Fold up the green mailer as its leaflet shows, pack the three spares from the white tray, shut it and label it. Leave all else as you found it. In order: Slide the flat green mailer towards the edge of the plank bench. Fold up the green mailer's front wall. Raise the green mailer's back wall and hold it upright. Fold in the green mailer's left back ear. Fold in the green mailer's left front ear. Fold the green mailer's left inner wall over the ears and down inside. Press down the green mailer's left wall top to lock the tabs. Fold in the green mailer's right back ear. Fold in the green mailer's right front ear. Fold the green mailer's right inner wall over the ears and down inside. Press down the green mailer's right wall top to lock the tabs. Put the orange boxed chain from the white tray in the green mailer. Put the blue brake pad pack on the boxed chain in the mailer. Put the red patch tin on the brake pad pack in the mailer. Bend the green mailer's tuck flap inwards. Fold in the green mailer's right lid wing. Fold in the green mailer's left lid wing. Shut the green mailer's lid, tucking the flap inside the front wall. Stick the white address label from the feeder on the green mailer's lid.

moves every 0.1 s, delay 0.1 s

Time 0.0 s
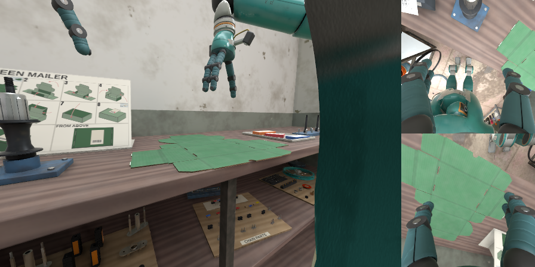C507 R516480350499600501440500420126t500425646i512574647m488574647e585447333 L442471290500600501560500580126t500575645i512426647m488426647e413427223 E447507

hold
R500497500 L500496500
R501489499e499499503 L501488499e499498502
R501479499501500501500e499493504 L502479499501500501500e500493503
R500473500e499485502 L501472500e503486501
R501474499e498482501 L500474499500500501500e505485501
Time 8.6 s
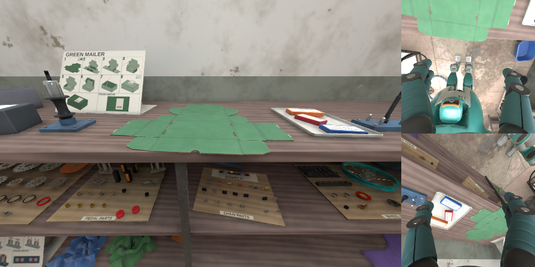C525 R617500305478596519423495436126t500425646i512574647m488574647e640468223 L517469308500600500600500500126t500575645i512426647m488426647e448432287 E500525

R475526534510472499500
R469527535510471498500e489521531
R464522536511470497500e487516534
R459518536511468495500e484512536
R454515535512467494500e481509538
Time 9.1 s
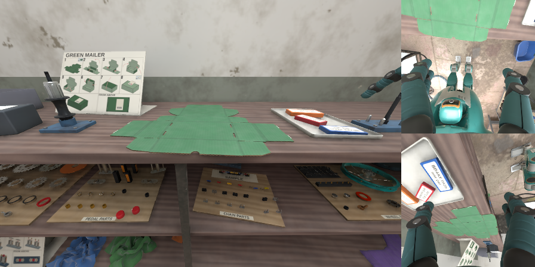C525 R600514324470593521469511406126t500425646i512574647m488574647e634481239 L517469308500600500600500500126t500575645i512426647m488426647e448432287 E500525

R451511534512467493500e478505537
R450509533512467492500e476501537
R449505531513467490500e475496536
R449503527513467489500e475494534
R450498525513468489500e474490532
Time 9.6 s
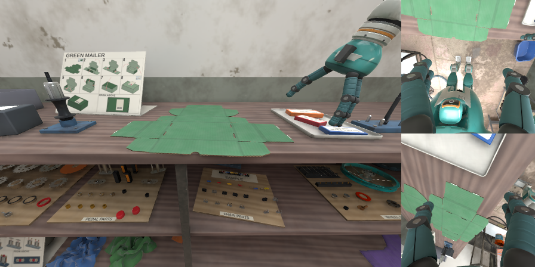C525 R573519342471593523533532411126t500425646i512574647m488574647e622483261 L517470308500600500600500500126t500575645i512426647m488426647e448432286 E500525

R453496522512469488500e473487530
R456494520512471487500e473485527
R459494517511472487500e474484524
R463492515511474487500e475483520
R467491513510477487500e477483517
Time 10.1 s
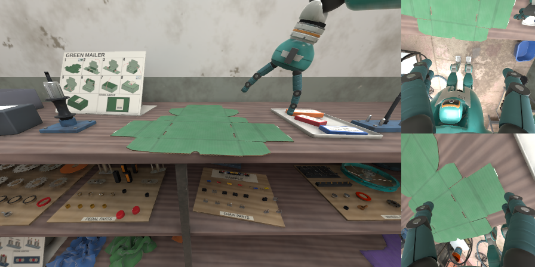C525 R549516354479594529582532453126t500425646i512574647m488574647e607476277 L517469308500600501600500500126t500575645i512426647m488426647e448432287 E500525

R471490512509479488500e479483514
R476493510508482489500e481486512
R479491509508484490500e484486509
R483493506506487491500e487488507
R487494504504490493500e489491505
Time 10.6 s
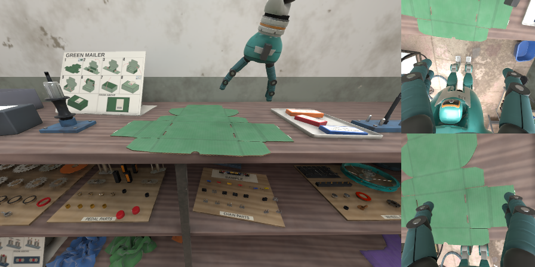C525 R535512360488592538598517490126t500425646i512574647m488574647e595467284 L517469308500600501600500500126t500575645i512426647m488426647e448432287 E500525

R491495504503493495500e493493502
R495496503502495497500
R498500501501498499500
hold
hold
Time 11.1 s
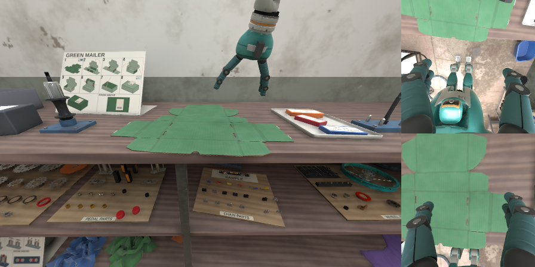C525 R531510361491591541599510500126t500425646i512574647m488574647e591464286 L517469308500600501600500500126t500575645i512426647m488426647e448432287 E500525

hold
Rt500501500i500499500m500499500 L498502503t500499500i500501500m500501500
R500500501497500500500t500509500i500491500m500491500 L487511516503500499500t500491500i500509500m500509500e486499501
R500501502493499500500t500512500i500488500m500488500 L475521530505500498500t500488500i500512500m500512500e473502502
R501505505493499500500t500511500i500489500m500489500 L469525537506499498500t500489500i500511500m500511500
R503510507495499500500t500508499i500490499m500490499 L469526538507499498500t500492500i500511500m500511500
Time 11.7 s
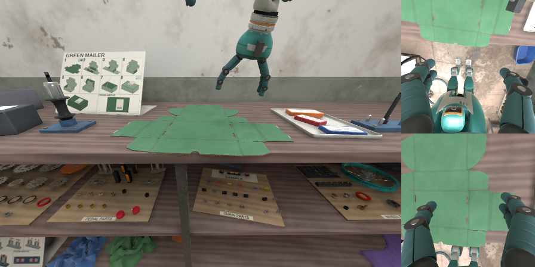C525 R531510361490593536599511500115t500433646i512565647m488565647e589464287 L511474315502600504600498500116t500567646i512434647m488434647e442432287 E500525

R505515508t500506500i500489500m500489500 L471527537507500498500t500493500i500511500m500511500
R505513508499500500500t500506500i500489500m500489500 L471525537507500498500t500494500i500511500m500511500
R505513509t500506500i500495500m500495500 L470525537507499499500t500494500i500509500m500509500
R504513509t500507500i500496500m500496500 L470526537507499499500t500494500i500504500m500504500e480521503
R504514508t500508500i500497500m500497500 L470526537507500498500t500493500i500503500m500503500
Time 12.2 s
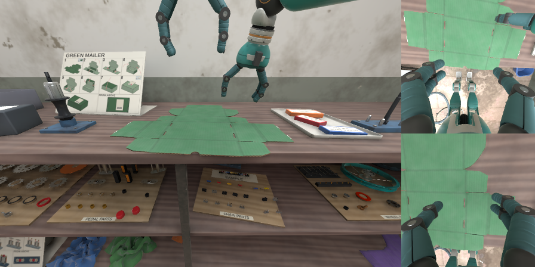C525 R534517366490595531599511500089t500444646i512550647m488550647e586467288 L495488336505598517600495501088t500556646i512450647m488450647e428441289 E500525

R505514508t500502500i500495500m500495500 L470525538507500498500t500501500i500503500m500503500
R505512509i500498500m500498500 L471524537507500498500t500492500i500510499m500510499
R505513508t500502500 L471526536507500498500t500497500i500501500m500501500
R505514508t500509500i500493500m500493500 L471528536506499498500t500491500i500505500m500505500
R505512508t500503500i500501500m500501500 L472530536506499498500t500500499i500496500m500496500
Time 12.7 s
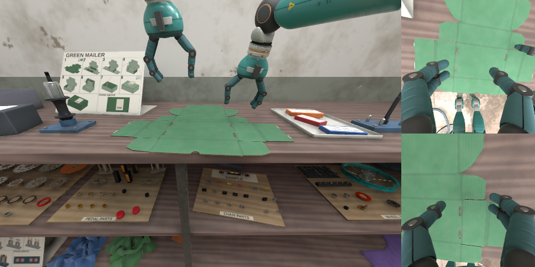C525 R536524370490595531599511500081t500449646i512547647m488547647e583470289 L479502357508595529600491500073t500548646i512458646m488458646e419452290 E500525

R503507505t500504500i500497500m500497500 L475533535505500499500
Rt500498500i500503500m500503500 L478536533503500499500i500496500m500496500
R500500500 L481540531502500500500
L485540527
L492525516
